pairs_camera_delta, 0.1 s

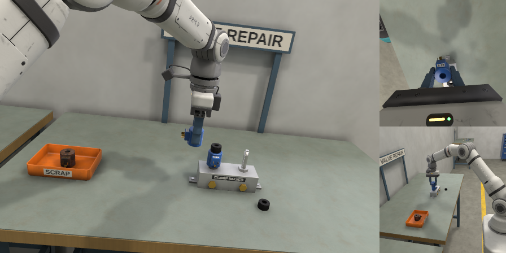R 16 22 716, -13 91 39, 2 -39 92, 38. Base. Camera 443, 12 -92 -38

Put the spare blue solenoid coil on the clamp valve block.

position x=+39 y=-12 z=+1 rotation rx=+3.3 ry=-24.1 rz=-10.4 grip=-38 | base forward=+0 left=+0 turn_left=+0.0
